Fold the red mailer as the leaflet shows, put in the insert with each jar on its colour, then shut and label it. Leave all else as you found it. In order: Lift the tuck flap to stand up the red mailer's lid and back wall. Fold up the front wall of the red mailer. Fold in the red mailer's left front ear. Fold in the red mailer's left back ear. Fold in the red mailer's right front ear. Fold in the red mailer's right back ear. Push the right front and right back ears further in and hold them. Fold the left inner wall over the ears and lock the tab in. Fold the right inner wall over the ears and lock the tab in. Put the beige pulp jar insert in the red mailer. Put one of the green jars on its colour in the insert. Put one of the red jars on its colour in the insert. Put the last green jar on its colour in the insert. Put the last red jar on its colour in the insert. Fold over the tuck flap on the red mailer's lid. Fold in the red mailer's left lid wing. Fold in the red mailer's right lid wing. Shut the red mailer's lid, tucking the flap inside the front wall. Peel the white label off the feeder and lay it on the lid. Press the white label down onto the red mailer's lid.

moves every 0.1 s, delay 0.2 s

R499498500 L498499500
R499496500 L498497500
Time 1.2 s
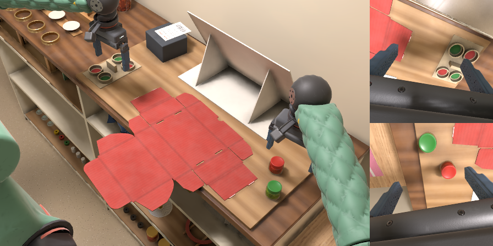C546 R570703411500600500421500561110e574668287 L444697499500600500421500561110e322660526

R498492500e501493505 L499492500e504495501
R498485499e501486505 L499486500e504488501
R498479499e502480505 L499480499e504483502
R499475499e502478506 L498476499e504481502
R499472500e502476506 L498472500e504479501
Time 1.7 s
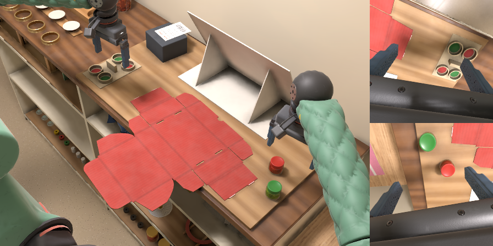C546 R570699411500600500421500561110e574665287 L444692499500600500421500561110e323657526

R499474500e501476506 L499474500e504479501
R498477500e501478506 L499478500e504481501
R498479500e502480506 L499480500e504483501
R498479500e502480506 L498480500e503483502
R499478500e502478505 L498479500e504481502
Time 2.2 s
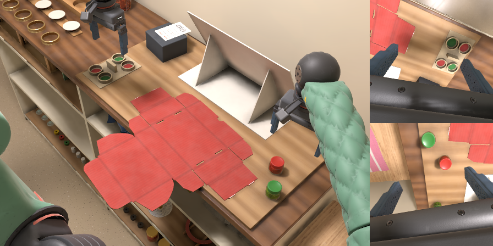C546 R570687411500600500421500561110e574653287 L444680499500600500421500561110e323646526

R499476500e501476505 L498477500e504479501
R498477499e501478505 L499478499e504481501
R498479499e502480505 L499480499e504483502
R498478500e502479506 L499478500e504481502
R499478500e502477506 L498478500e503480501
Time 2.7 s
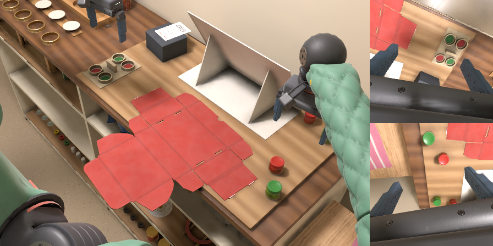C546 R570676411500600500421500561110e574642287 L444669499500600500421500561110e323635526

R498478500e501478506 L498478500e504481501
R498479500e502480506 L498480500e504483502
R498482500e502480505 L499483500e504483502
R499488500e502483505 L499489499e504487502
R499494499 L498494499
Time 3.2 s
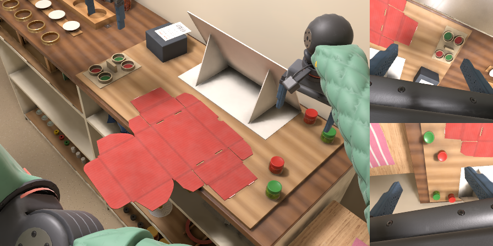C546 R570665412500600500421500561110e574632287 L444658499500600500421500561110e323624526

L498498500
hold
hold
R498497500
B499500499
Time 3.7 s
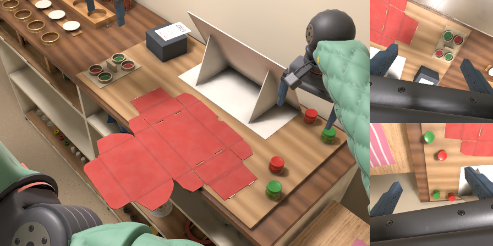C546 R570664411500600500421500561110e574628286 L445657499500600500421500561110e322620526

B494499490
B484497474
B474496458
B466495445
B461495436
B458494431
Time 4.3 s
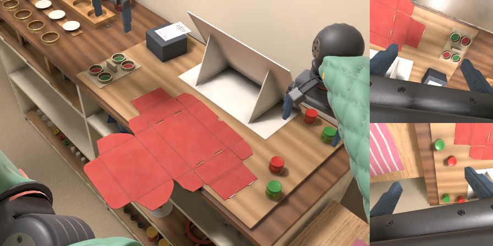C546 R571664399500600499424500565110e566628268 L450658493500600499424500565110e332620525

B458494432
B462495438
B469495449
B478496462
B489498481
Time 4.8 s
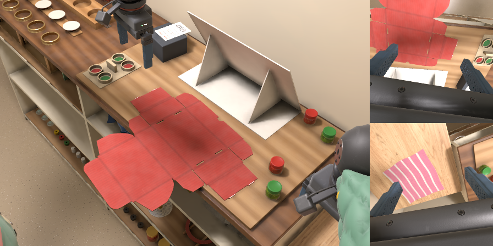C546 R565663331500600500443500582110e531628212 L471656453500600501443499582110e363620516

hold
hold
hold
hold
hold
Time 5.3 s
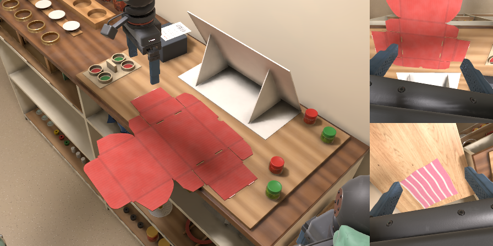C546 R561664315499600500449500586110e519627198 L476657443499600500449500586110e372621512

hold
hold
hold
R487503512501504499500 L506499507500491500500
R474507522502508498500 L513497513501481500500
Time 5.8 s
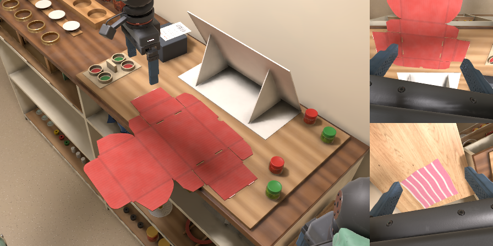C546 R560663314500600500449500586110e518628197 L476656441500600500449500586110e372620512

R462511532502512497500e510492515 L519496518502472500500
R456514538503515497500e512488520 L523496521502467500500
R452515542504516496500e514486525 L526496523503465500500
R452516542504516497500e516485529 L526497524503464499500
R453515542504516497500e518484534 L526496524503465499500
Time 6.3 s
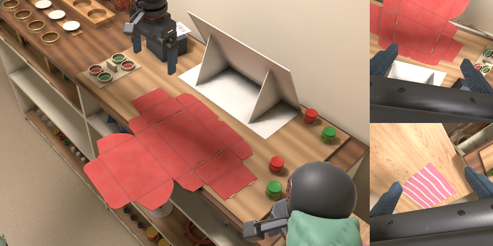C546 R549667324503600502461499592110e521625201 L482656448499600502425498567110e376618511

R453515542505516497500e518483539 L525496523503465499500
R451516542505516498500e519482544 L525497523503465498500e520491492
R451516542505516498500e520480550 L526496524504464498500e521491491
R451515542506516498500e519480555 L526495524504464498500e522492491
R452516542506516498500e518481560 L526496523504465497500e523494490
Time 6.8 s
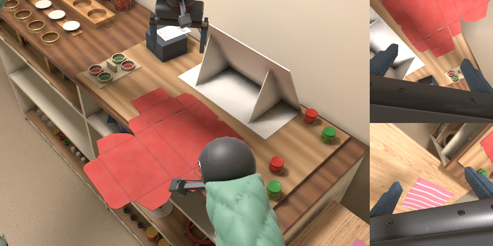C546 R522677348511599508492493599110e529616218 L498655462497600506400497501110e383613507

R452516542506516498500e517481567 L526496523504465497500e524494489
R453515541506515499500e514483570 L525497522503466497500e525495489
R453515541506515499500e511484574 L526496522504465497500
R453515541507515499500e507487578 L526496522504465497500
R453516541507515499500e504491581 L526496522504465496500
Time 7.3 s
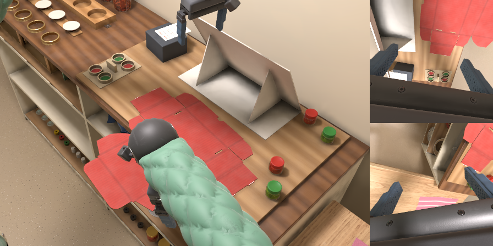C546 R497687370518597513521483596110e536604251 L513653475495599509421502439110e393608503

R453516541507515499500e500494583 L526496522505465496500
R454515540507515499500e495498583 L525496522505466496500
R453515540508515499500e490501583 L526496521505466496500
R454515540508515499500e486505581 L526495520505466495500
R454515540508515500500e481509580 L526495520505465495500
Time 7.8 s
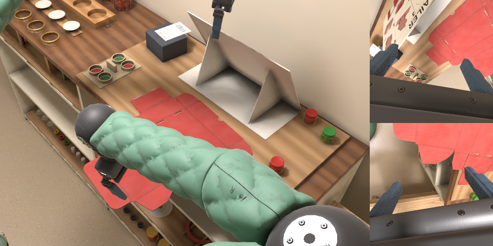C546 R472696392525595518546471584110e535596295 L527652488493599513475511404110e404604497

R454515539508515500500e479511576 L526496521505466495500
R455515538509514500500e475513572 L526496520505467495500
R463512531507512500500e479513556 L521497516505472495500
R472509523506509500500e484513540 L516496511504479496500
R485504511e494510519 L508497504502489498500
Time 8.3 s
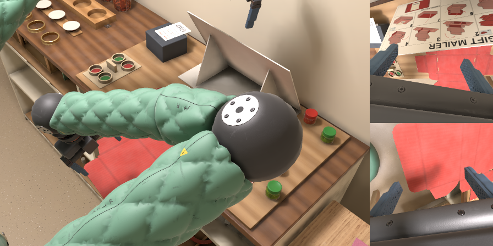C546 R447705413532592524566460563110e522598337 L541651501492598516537518409110e418603489

Re501507505 L503497499
hold
hold
hold
hold
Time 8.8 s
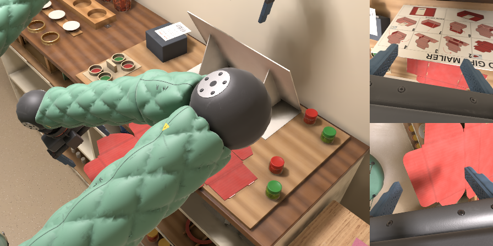C546 R440707419534590526571457556110e516600348 L545650504492598518555520419110e422603486

R499498499 L499498498
R499497498 L499497496
hold
hold
hold
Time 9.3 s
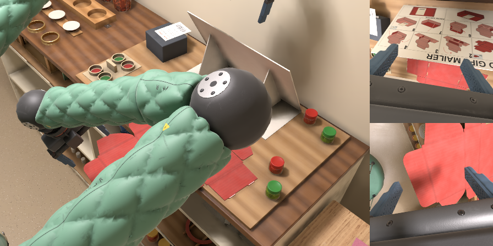C546 R439707420534591526571458556110e516600348 L545651504492598518555520419110e422603486

hold
L483501497500489498500
L465504494499477495495
L448506493499468493500
L440510492498463492500
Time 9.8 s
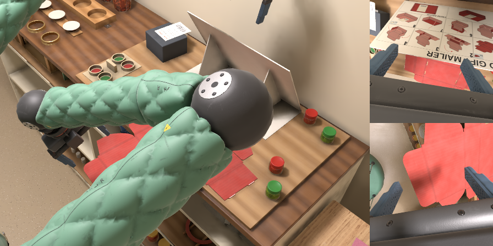C546 R440707419534591526571458556110e516599348 L541651503492598517564519425110e420603487

L438517491497461493500
L441525491497462494496e452509523
L445534491497463496500
R501499498 L451540491497467496500
L456548493497471497500
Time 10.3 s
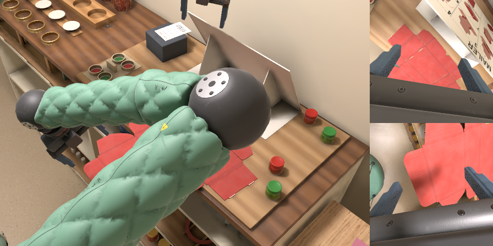C546 R439707419534591526571457556110e516600348 L511661499496599510598506481101e389603502

L460552494497474498494e469525516
L462554494497476498500e473523513
L464553494497477498500
L464553494497477498500
L465551494498478499500
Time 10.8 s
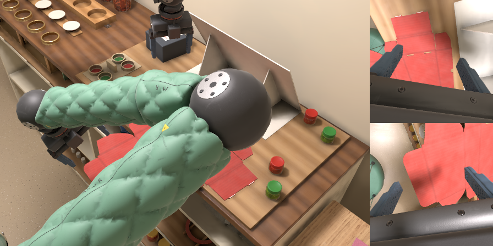C546 R439707419534591526571458556110e516600348 L488688496498600504595500531095e367613510

L471543495498481499500e481533510
L479530496498486499500e486530508
L487517497499492500500e493520505
Le501508502
hold
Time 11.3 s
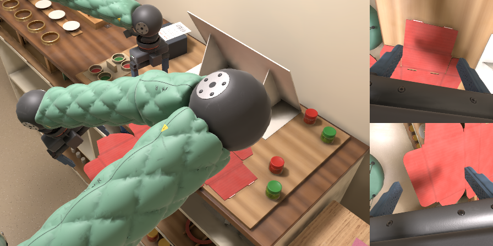C546 R439707419534591526571458556110e516600347 L474711494500600500579500561095e353628515

hold
hold
hold
R500504499 L499513499
R501509499 L500527498
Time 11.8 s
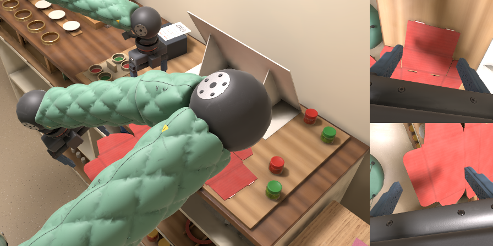C546 R440707419534591526571458556110e517600347 L473712494500600500579500561095e352629516

R502514499 L500536498e513511502
R503516500 L500534499e512511502
R503517499 L499527499e510511502
R502516499 L499518499e510509501
R501513499 L499513498e508510501
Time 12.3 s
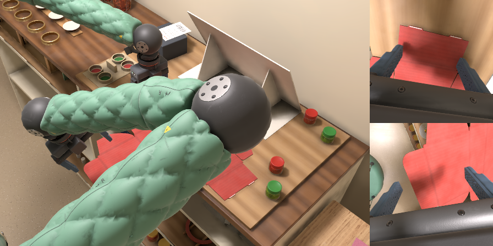C546 R441714420534591526571458556110e517603349 L473727494500600500579500561095e355633516

R502512499 L499510498e505513502
R504516502 L499509498
R507522505
R510526506e504520506
R509524505e504518505
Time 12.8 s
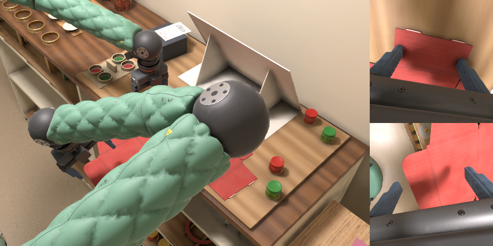C546 R442721420534590526571457556110e518609352 L473731494500600500579500561094e356637517

R505514503e504513503 L499509498
R502502501e502505501
R502492501e501496497
R504484502
R504474502
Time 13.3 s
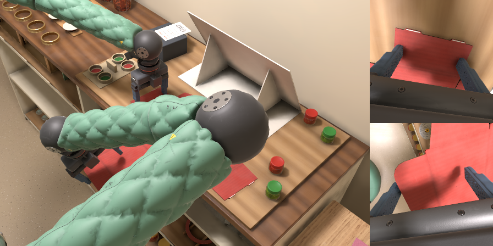C546 R445731423534591526571458556110e519616355 L473731494500600500579500561094e356637517

R506467503
R509460506500500501500
R513454509499500502500e503478477
R518450513497501504500e505479473
R523448518496501506500e510487471
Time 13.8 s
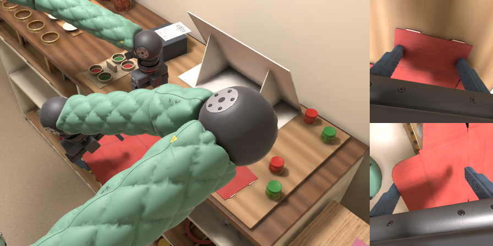C546 R447717424532591525572459557110e521607347 L473731494500600500579500562094e356637517

R529450522494500509500e512497474
R534452525493500510500
R539457528492500511500
R542462530492500511500
R544470532493500510500
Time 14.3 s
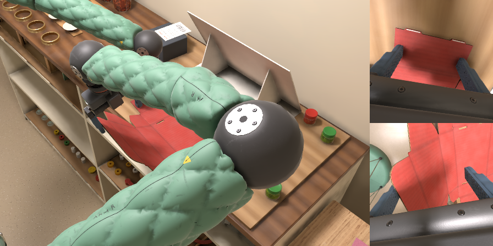C546 R462690436518598513577478560110e525601333 L473731494500600500579500562094e356637517

R546474534495500508492
R547480534497500504500e498512515
R547485534499500500473
R547492535501500498500
R548500535503500497480
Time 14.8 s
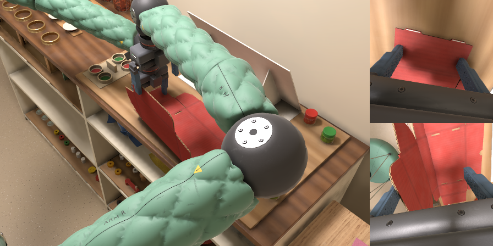C546 R486676454504600502579496562096e528608334 L473731494500600500579500562094e355637517

R548510534504500496500
R545518531505501494479e495517523
R542527530505500493500
R538534527505500494500
R535542525504500495500
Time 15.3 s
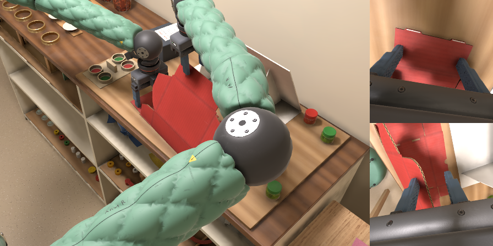C546 R510681473510599507578488561044e526614343 L473731494500600500579500562094e355637517

R531543522
R524540517
R516532512
R508519505
R502504500
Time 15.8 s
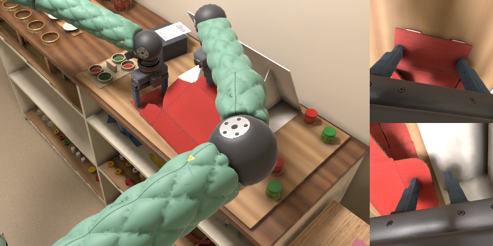C546 R526702486515598511578482560044e525628353 L473731494500600500579500562094e355637517

R497484496
R493468494
R491457493
R490454493
R493460494e494483501
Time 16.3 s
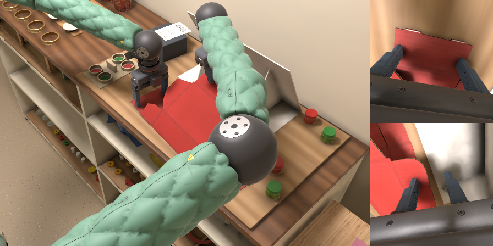C546 R526699486515598511577481560044e525628353 L473731494500600500579500562094e355637517

R497473496500500500503 L499507498
R500491494499500501500 L500497496499500500500
R501509490498500502509 L503487492498500499491
R502521485498500503500 L511484478494500495500
R502525481498500504507 L519487463490500492478
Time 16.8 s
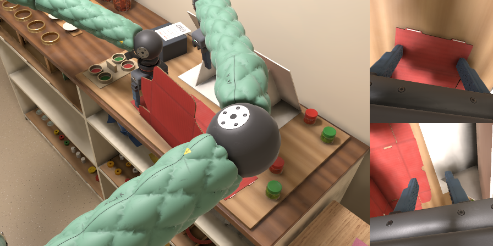C546 R524684483514598510578482561054e524619350 L474730493500600499579501562095e355637517

R502529479497500504500 L525493451487500490500e518507500
R502533478497500504508 L529497445485500489487e522509500
R503535479497500505500 L529499447485500488500e521512500
R504535479497500505507 L527499452486500489500
R503536479496500505500 L520501464489500492500
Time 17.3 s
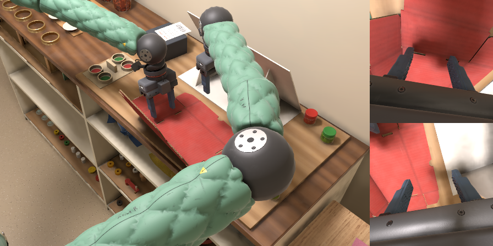C546 R526699473508600506578491561069e529626345 L486726472516597479579500562060e359638517

R503532480496500504509 L511505478493500495500
R502531480497500504500e505521499 L505508489
R502528482497500504500e504521499 L501511495
R502522485498500503500 L500513498
R502515489499500502500 L499513499
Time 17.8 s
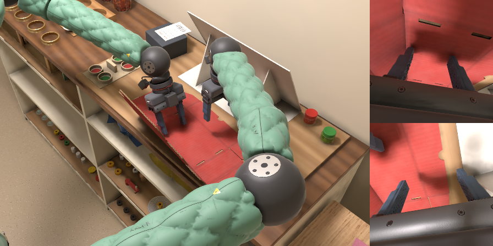C546 R528718463499600499579501562085e535636339 L494729459526591467579500562060e365643517

R501508494499500501500 L499514499
hold
hold
hold
hold
